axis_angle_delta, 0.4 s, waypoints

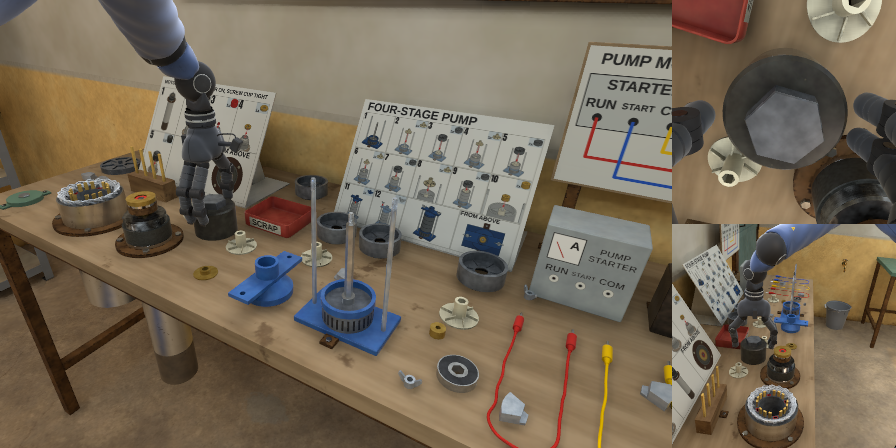R 809 124 69, 0 -1 -100, -87 -49 1, 107, tips 0 -66 177, 15 63 179, -15 64 179. Camera 407 -684 486, 62 63 -48, 72 -69 2

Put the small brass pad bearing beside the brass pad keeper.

position: -1.5 0.6 6.1; rotation: 0.01 0.00 -1.00 14.9; gripper: 10.9; thumb: 0.0 -0.1 0.0; index: 0.0 0.1 0.0; middle: 0.0 0.1 0.0
